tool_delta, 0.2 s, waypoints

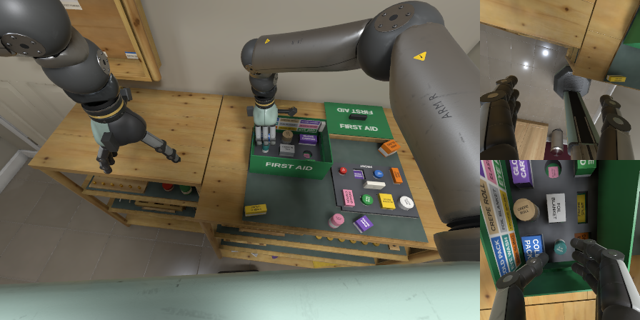R 97 587 489, 14 99 -6, -12 -4 -99, 37, tips 0 -28 145, 23 25 146, 0 27 147, -23 26 146. L -225 408 272, 0 100 0, 100 0 5, 126, tips 0 76 145, 23 -74 147, 0 -74 147, -23 -74 147. Base. Camera 1549, 0 84 55, 100 0 0

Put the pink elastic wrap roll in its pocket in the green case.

R584584473499499520501t500499500i500501501m500500500r500500500 L500500500500500500500 B500500500
